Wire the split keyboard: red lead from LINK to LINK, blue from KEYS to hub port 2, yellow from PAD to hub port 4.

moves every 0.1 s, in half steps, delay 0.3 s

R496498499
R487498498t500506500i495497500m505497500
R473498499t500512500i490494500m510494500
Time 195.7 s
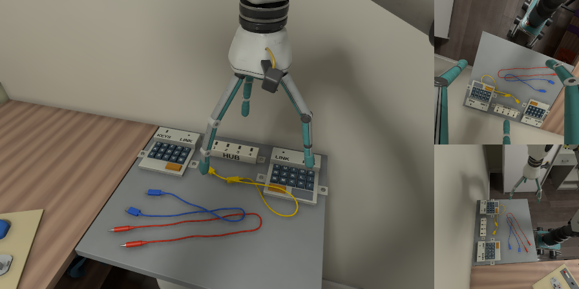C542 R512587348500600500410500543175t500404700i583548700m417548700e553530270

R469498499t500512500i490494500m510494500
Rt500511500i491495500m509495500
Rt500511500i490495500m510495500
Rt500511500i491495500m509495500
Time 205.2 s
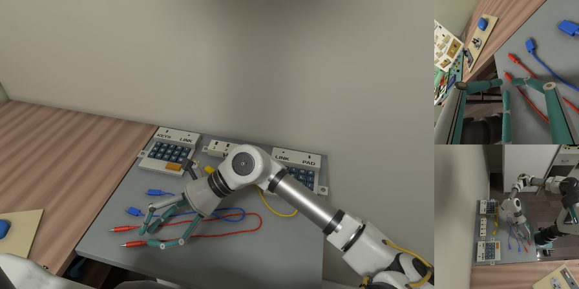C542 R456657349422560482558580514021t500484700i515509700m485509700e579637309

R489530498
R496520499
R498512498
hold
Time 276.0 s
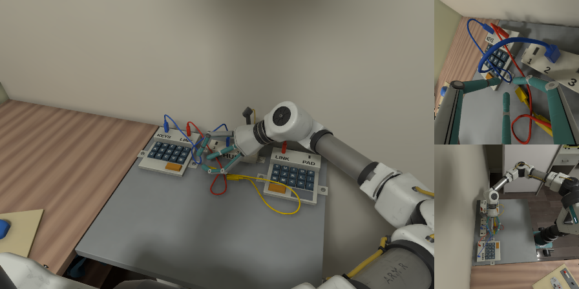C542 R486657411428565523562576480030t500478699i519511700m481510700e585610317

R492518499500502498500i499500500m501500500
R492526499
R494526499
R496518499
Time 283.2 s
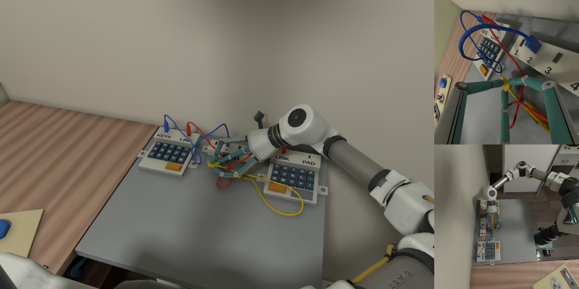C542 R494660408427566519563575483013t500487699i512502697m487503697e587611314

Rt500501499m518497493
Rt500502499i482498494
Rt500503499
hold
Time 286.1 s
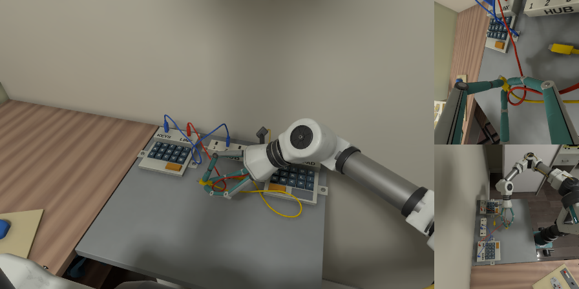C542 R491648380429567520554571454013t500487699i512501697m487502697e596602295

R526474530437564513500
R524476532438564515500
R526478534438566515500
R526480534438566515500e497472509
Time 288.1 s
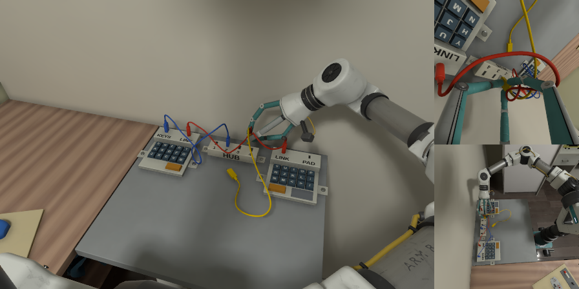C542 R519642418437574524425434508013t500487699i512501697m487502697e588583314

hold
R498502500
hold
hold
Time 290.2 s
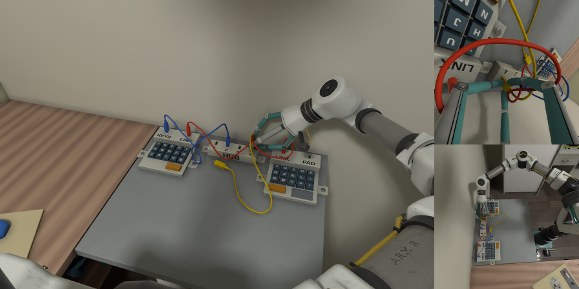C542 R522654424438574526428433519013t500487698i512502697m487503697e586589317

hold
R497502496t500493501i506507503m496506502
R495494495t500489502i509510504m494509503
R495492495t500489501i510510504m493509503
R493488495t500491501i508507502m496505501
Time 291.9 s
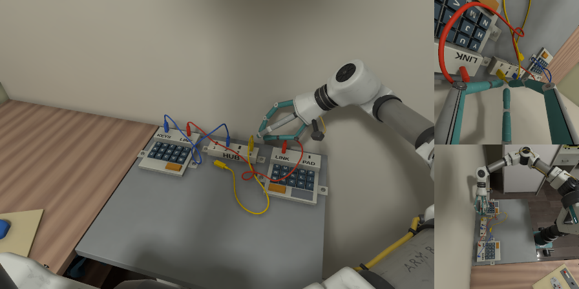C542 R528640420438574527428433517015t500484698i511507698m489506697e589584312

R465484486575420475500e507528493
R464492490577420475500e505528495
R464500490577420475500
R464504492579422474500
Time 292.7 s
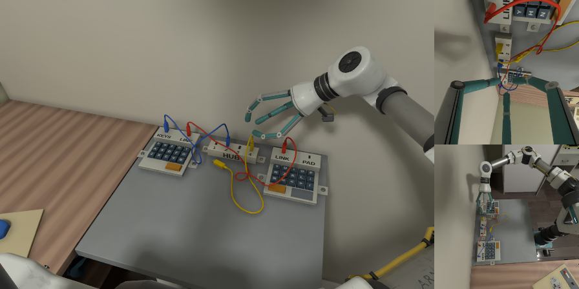C542 R520628414433569529448484416030t500479700i519510700m481511699e592587307

R456532493582426472500
R456538493582428472500e498544500
R455546496582428472500e496546501
R455558496582430472500
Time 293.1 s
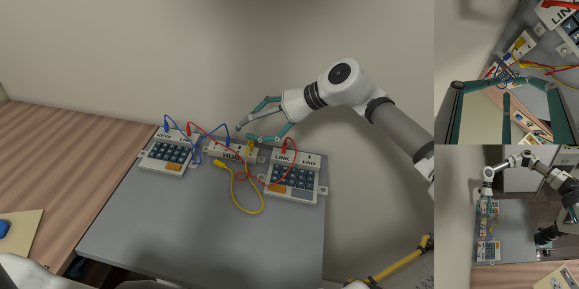C542 R513631413431566530492534406030t500479700i519510700m481511699e592594307

R455574496576438473500
R459586497565448477500
R469584497542466485500
R479574496521482492500
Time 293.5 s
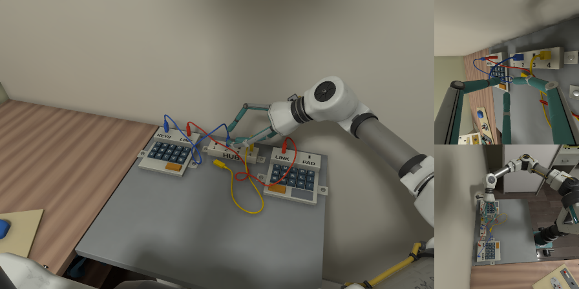C542 R505639413428562531536571440030t500479700i519510700m481511699e591602308

R487550498
R494530499
Ri500501499
R498504498
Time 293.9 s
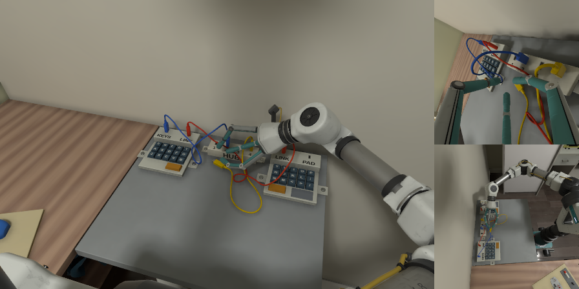C542 R500654413427561532555579474030t500479700i519510700m481511699e589612308

R498500498500500500500i500502500
hold
Ri501503501
R498500498500502500500t500501500i500502501
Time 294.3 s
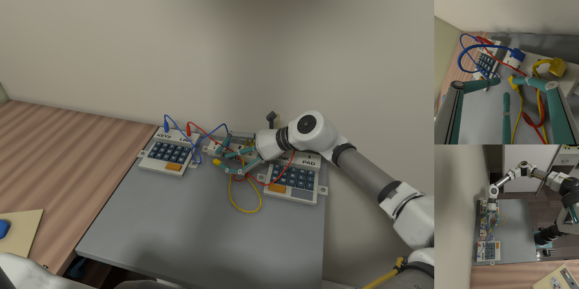C542 R499658413427561532555580475029t500479700i518509699m481511699e589614308

R494504499500508500500i500501501m501499500
R490508500500516500500
R486514500500528500500i500501500
R486520498500534500500
R489526498500530502500i502503500
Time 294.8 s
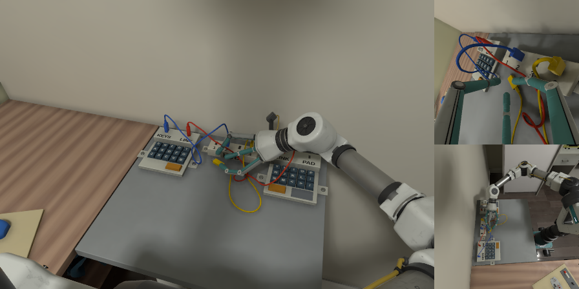C542 R499658413428561534555580474028t500480700i517509700m482510699e589614307

R493524497500522502500
R496520499
R496512499i501504501
hold
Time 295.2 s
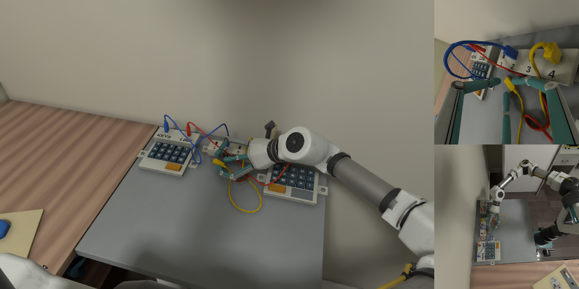C542 R498662414435560547549580465027t500480700i517509699m482510699e591612304

Ri502504501
Ri502505501m500502501
hold
Rm500503501
Rt500505500i496499501m504499501
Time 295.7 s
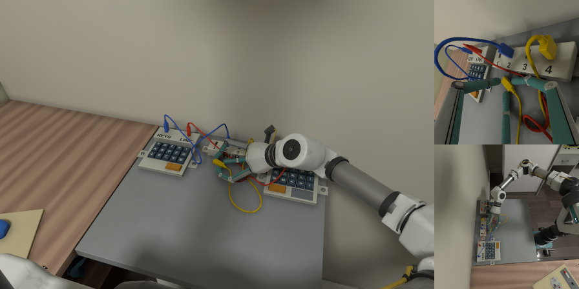C542 R498664414437560549548580463026t500480700i517508699m483508699e591612303

Ri492497497m508497497
Rt500505500i492497497
Rt500503500m506498498
Ri496501499
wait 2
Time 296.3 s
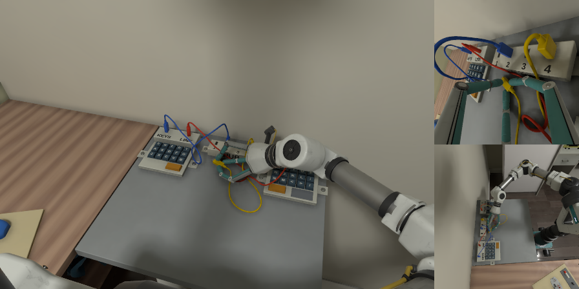C542 R498664414437560549548580463015t500485700i513505698m487506698e591613303

hold
hold
hold
R496494499e502494500
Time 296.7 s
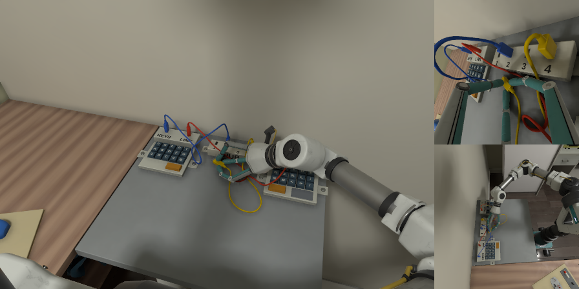C542 R498664414437560548548580463014t500487700i513505698m488506698e591613303

R496488499i496502500
R498478498
R498474498i496501499
R498478498i495499499
Ri495498498
hold
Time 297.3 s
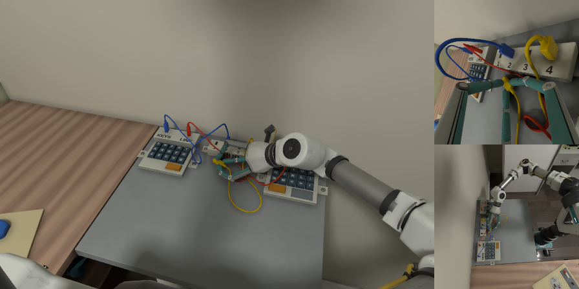C542 R498663414437560548548580463015t500487700i513507699m488506698e592611304

R498496498
hold
Ri488495498m514493496
Ri483492493m517492493
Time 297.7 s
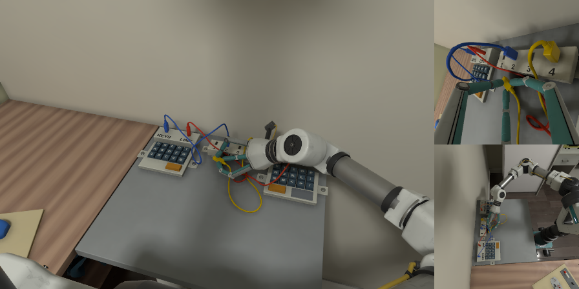C542 R498661414437560548548580463015t500487700i513506698m488506699e592610304

Rm516494494
Ri483496493m514499495
Ri485498495m515502496
hold
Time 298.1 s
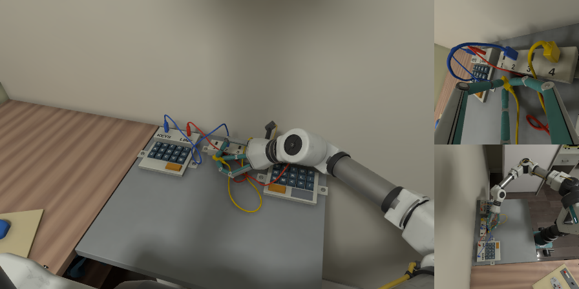C542 R498660414436560548548580463012t500487700i513504699m489501698e592610304

Rm515501495
hold
hold
hold
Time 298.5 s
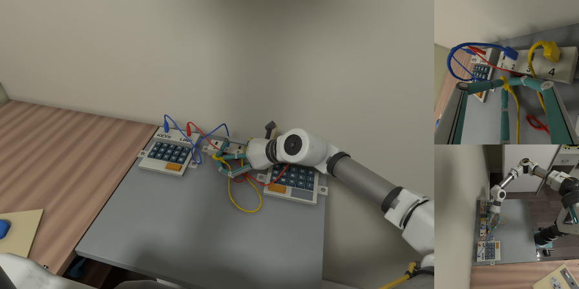C542 R498660414436560548548580463012t500487700i512502697m489502698e592610304

Ri482496493m517493493
Ri481496493
Rm517494493
Ri483498494m518497494
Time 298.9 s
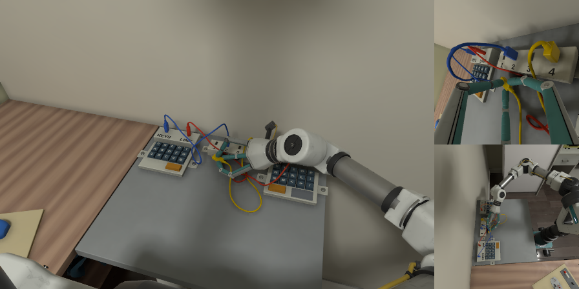C542 R498660414436560548548580463012t500487700i512502697m489504698e592610304

hold
hold
hold
hold
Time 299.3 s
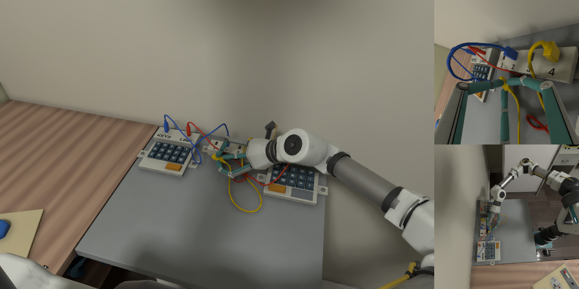C542 R498660414436560548548580463012t500487700i511500697m488502698e592610304

hold
R497484492496504503500
R495470485489510506500
R501450473480516512500
R508436466471524517500
R522428462457532524500
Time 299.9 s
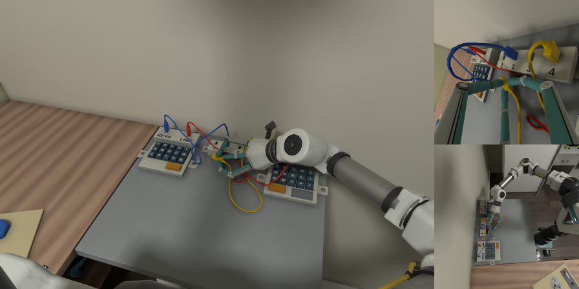C542 R498660414436560548547580463012t500487700i511500697m488502698e592610304

R534426464446542530500
R544434470441546533500
R550442475439550533500
R553452481438550531500
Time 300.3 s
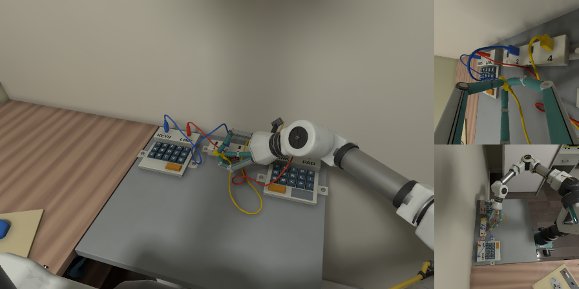C542 R500651408437562547533576444012t500487700i511500697m488502698e594603300

R556458484438552529500
R557464488440552529500e505470483
R559468492440554527500e505470483
R562472493440554527500e504476487
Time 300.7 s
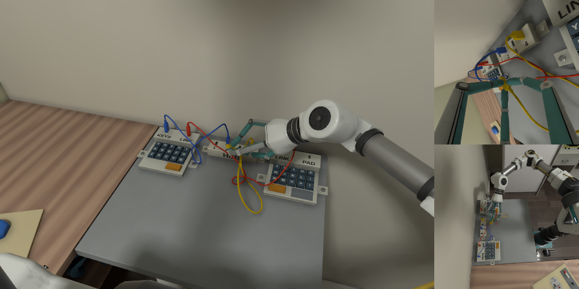C542 R509641404438566542499553416012t500487700i511500697m488502698e597597295

R562476495439554525500e502478489
R564480497441556524500
R565482499441556522500
R567486499441558522500
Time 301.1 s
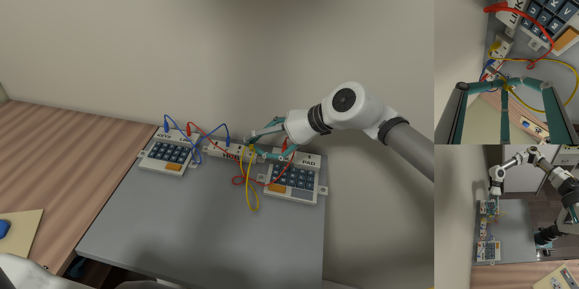C542 R519635402439570537464517408012t500487700i511500697m488502698e597591292

R567490503441558522500
R568492506443558520500
R568496508442558518500
R569500514442560516500
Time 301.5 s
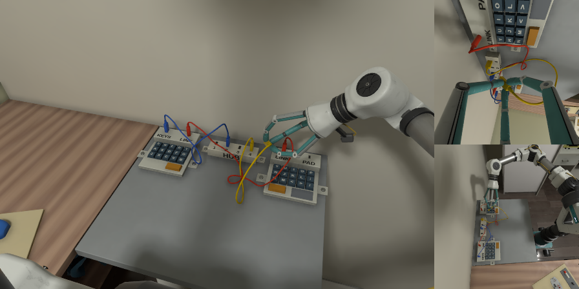C542 R531633401440573532435479427012t500487700i511500697m488502698e597588291

R572508518442562516500
R577518523444562516500
R578528529446560515500
R570542539455550512500
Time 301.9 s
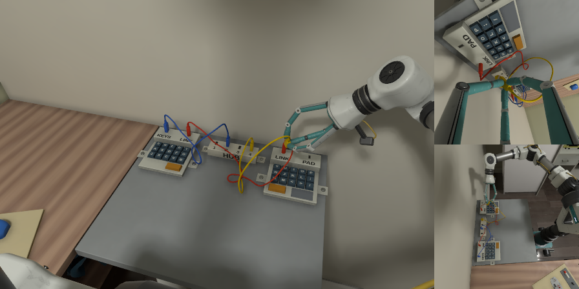C542 R544633402441576527420450466012t500487700i511500697m488502698e597586294

R556550543467538508500e476508561
R536550543480522503500
R520544533
R506530521
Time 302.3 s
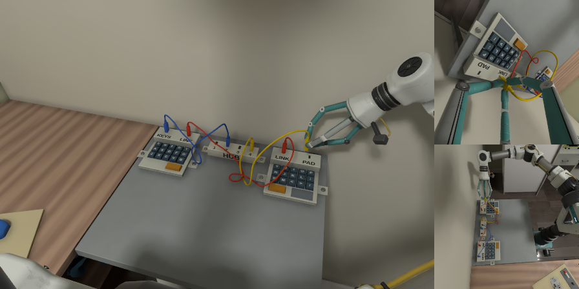C542 R558637407442579522422439514012t500487700i511500697m488502698e594585301

R500516512
R497504505
hold
R498498498
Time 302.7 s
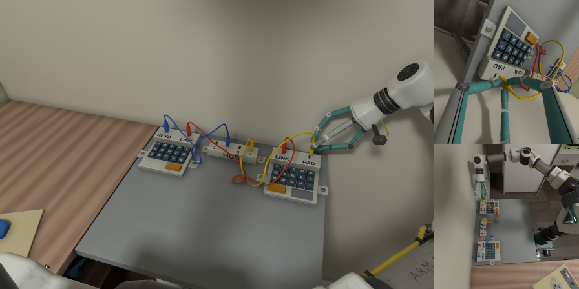C542 R564646414443579520425439526012t500487700i511500697m488502698e590587310

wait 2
R497500496500504502500
R497502496501506504500
R499504496501510506500
R500506498501510506500
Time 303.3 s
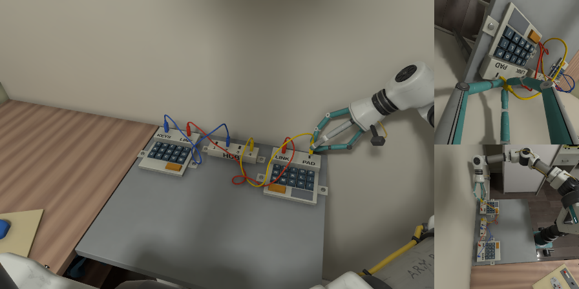C542 R564647415443580520425439526012t500487700i511500697m488502698e590588310

R498506498
R497506496500504502500
R498504498
R497504496
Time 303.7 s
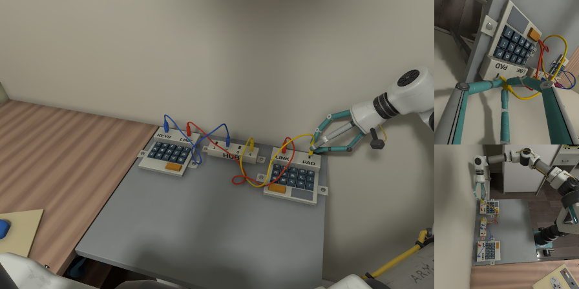C542 R564648415442578523428437530012t500487700i511500697m488502698e591589308

R498506498
R498508498
R498510498
R500512498
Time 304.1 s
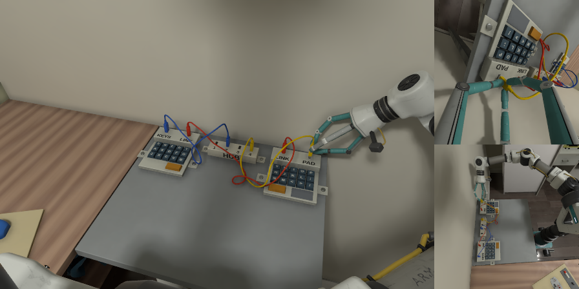C542 R564649415441577525429436531012t500487700i511500697m488502698e592590307

R499514496
R499516496
R500518498
R500518498
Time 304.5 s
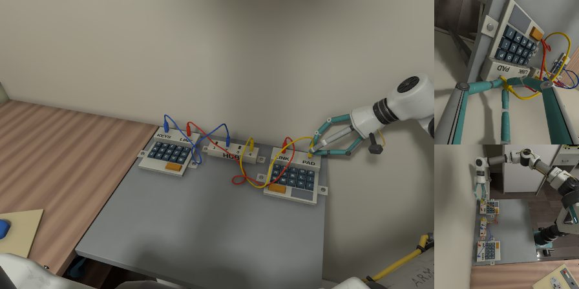C542 R564651415441577525429436531012t500487700i512500697m489504698e592591307

R498514498
hold
hold
hold
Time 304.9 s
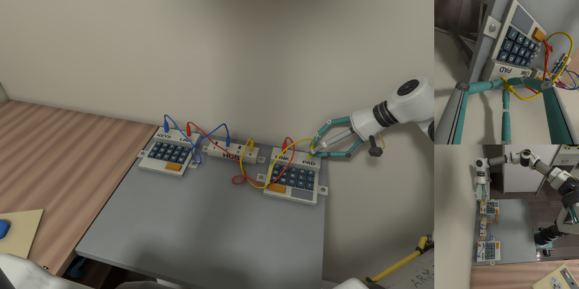C542 R564652414441577525429436530012t500487700i512502697m489505698e592591307

hold
R497502496i491498497m509497497
R497494494i500500501m500500501
R495492495t500499500i501501500m499500500
R495492495t500498500i502501500m499501500
R495492495t500497500m500501499
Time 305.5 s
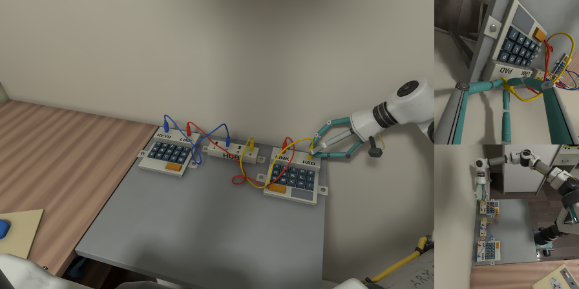C542 R564653414441577525429436531012t500487700i511502697m488506698e592592307

R497490496t500496500i503502500m500502499
R501484494t500493500i505505501m496504500
R505476491i505506502m494505501
R511466484i503505502m495504501
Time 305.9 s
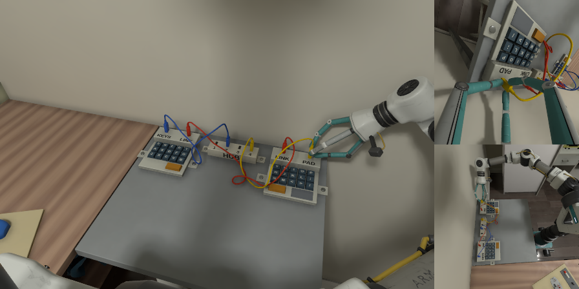C542 R564652414441577524429436531017t500485700i513503697m485507699e592591307

R517454479i502504502m499501501
R524442476i501502501
R529434471
R533422466
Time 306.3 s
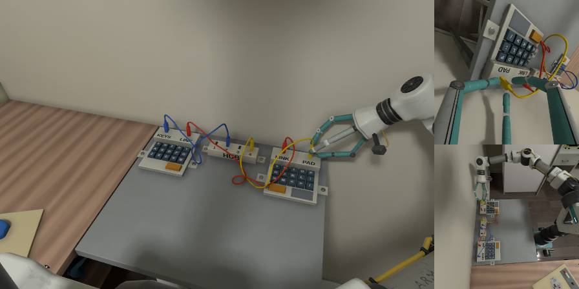C542 R565649413441577524429436531031t500478700i518509699m480512699e592590305

R536416459
R536410449
R532412440
R527420432
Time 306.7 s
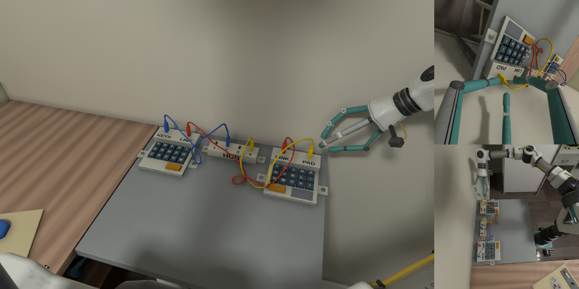C542 R571639408441577525429436531032t500478700i519510700m480511700e594586302

R519430434i500501500
R514446443
R509458456
R503472471
